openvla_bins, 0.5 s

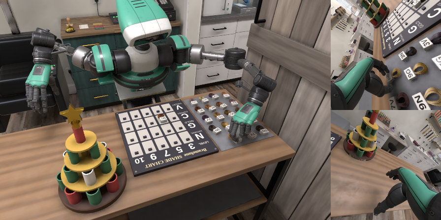R -436 -35 855, 0 81 59, -4 59 -81, 96, tips 15 -12 123, 21 106 124, 4 106 125, -13 107 122, -28 104 102. L 292 100 889, 10 88 47, 82 -34 46, 34, tips 15 -22 124, 24 -71 126, 6 -71 126, -10 -41 66, -22 -39 60. Base. Camera 1503, 0 -80 -60

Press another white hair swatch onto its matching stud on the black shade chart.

128 128 128 128 128 128 255 128 128 128 128 128 128 128 128 128 128 128 128 128 128 128 127 132 131 127 129 127 52 129 125 127 127 130 127 128 131 127 128 128 126 129 127 126 128 128 128
